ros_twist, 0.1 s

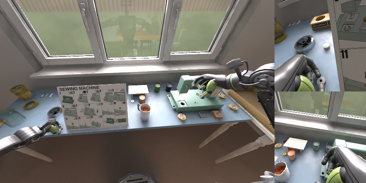R 417 -327 321, 9 49 -87, 98 -18 0, 25, tips 17 19 106, 16 75 108, 6 43 74, -10 40 66, -21 39 60. L 471 480 2, 13 -23 -97, -87 -50 0, 6, tips 18 -32 106, 18 -61 108, 6 -44 63, -10 -41 56, -22 -42 51. Base. Camera 104 -9 638, 73 -8 -68, -11 -99 0

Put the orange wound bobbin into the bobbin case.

right_twist: {linear: {x: 0.000, y: 0.000, z: 0.000}, angular: {x: 0.00, y: 0.00, z: 0.00}}
right_gripper: {position: 0.025}
right_thumb: {thumb_x: 0.000, thumb_y: 0.000, thumb_z: 0.000}
right_index: {index_x: 0.000, index_y: 0.000, index_z: 0.000}
right_middle: {middle_x: 0.000, middle_y: 0.000, middle_z: 0.000}
right_ring: {ring_x: 0.000, ring_y: 0.000, ring_z: 0.000}
right_little: {little_x: 0.000, little_y: 0.000, little_z: 0.000}
left_twist: {linear: {x: -0.001, y: 0.003, z: 0.077}, angular: {x: 0.00, y: 0.00, z: 0.00}}
left_gripper: {position: 0.000}
left_thumb: {thumb_x: 0.000, thumb_y: 0.000, thumb_z: 0.000}
left_index: {index_x: 0.000, index_y: 0.000, index_z: 0.000}
left_middle: {middle_x: 0.000, middle_y: 0.000, middle_z: 0.000}
left_ring: {ring_x: 0.004, ring_y: -0.017, ring_z: -0.008}
left_little: {little_x: 0.000, little_y: 0.000, little_z: 0.000}
cmd_vel: {linear: {x: 0.000, y: 0.000}, angular: {z: 0.00}}
